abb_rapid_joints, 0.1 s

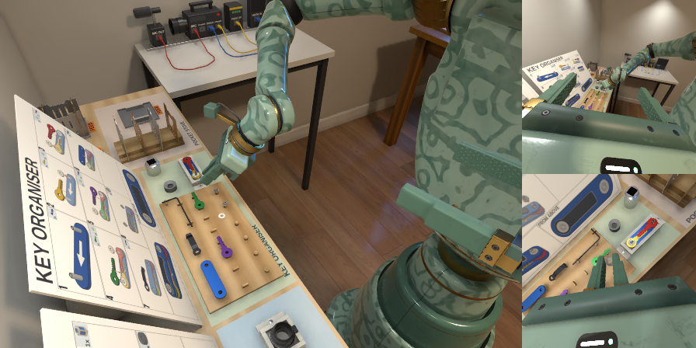R joints 59 67 -88 121 47 -91 -50, 446 -378 71, 52 -35 -78, -55 -84 0, 13. L joints 22 28 -20 142 -120 65 -42, 341 17 354, 21 -97 -7, -97 -20 -12, 110. Torso joints 368. Base. Camera 613 134 577, -37 -63 -69, -87 50 1
T_ROB_R: MoveAbsJ [58.9,67.5,-87.6,120.5,47.3,-90.5,-50.2], vmax, fine, tool0;
T_ROB_R: g_MoveTo 13.5;
T_ROB_L: MoveAbsJ [22.3,27.7,-19.9,142.5,-120.3,64.9,-42.3], vmax, fine, tool0;
T_ROB_L: g_MoveTo 110.0;
Set_torso [367.9];
Set_base [0.0,0.0,0.0];

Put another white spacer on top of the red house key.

T_ROB_R: MoveAbsJ [58.3,72.1,-86.5,117.0,47.3,-85.3,-51.7], vmax, fine, tool0;
T_ROB_R: g_MoveTo 10.6;
T_ROB_L: MoveAbsJ [22.3,27.7,-19.9,142.5,-120.3,65.0,-42.2], vmax, fine, tool0;
